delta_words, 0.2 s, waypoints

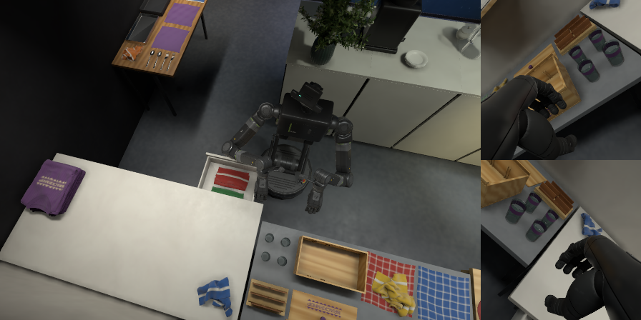R 82 1430 353, -1 100 -9, -8 -9 -99, 41, tips 15 19 124, 21 75 125, 4 75 125, -13 75 122, -27 77 109. L 338 1430 285, -3 100 -8, 25 9 96, 41, tips 15 -19 124, 21 -75 126, 4 -75 126, -13 -75 122, -28 -78 110. Base. Camera 2453, -4 93 37, 100 4 0

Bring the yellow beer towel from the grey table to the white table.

R right 0 tipaway 0 close 1t500500500i500500500m500500500r500500500l500500500 L right 0 tipaway 0 open 1t500500500i500500500m500500500r500500500l500500500 B500544500
